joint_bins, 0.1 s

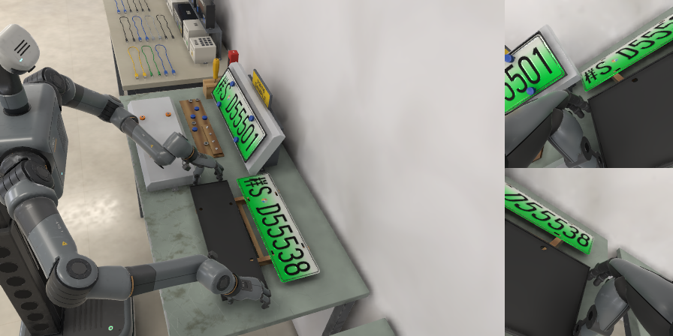R joints 37 77 -61 90 61 -30 40, 627 -428 37, 1 8 -100, 100 -5 0, 80, tips 15 -1 123, 28 95 124, 6 95 125, -17 95 121. L joints 33 36 -55 103 12 -76 78, 590 82 36, 2 -8 -100, -98 -20 -1, 80, tips 14 2 123, 28 -95 125, 6 -95 125, -17 -95 121. Torso joints 720. Base. Camera 388 -1045 1209, 23 69 -69, 97 -23 9

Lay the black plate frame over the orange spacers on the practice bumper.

128 128 128 128 128 128 128 212 129 127 129 128 128 128 128 128 128 128 128 128 128 128 128 128 128 128 128 214 128 128 128 128 128 128 128 128 128 128 128 128 128 128 128 128
